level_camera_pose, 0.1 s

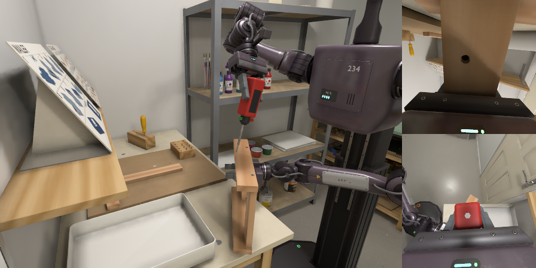R 144 133 637, 7 80 -60, -85 -26 -45, 42. L 101 445 762, -100 1 5, -5 -1 -100, 59. Base. Camera 574, 0 36 93, 100 1 0
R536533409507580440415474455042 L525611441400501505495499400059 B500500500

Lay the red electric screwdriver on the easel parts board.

R536536421508578438430461441032 L526612441400501505495496400049
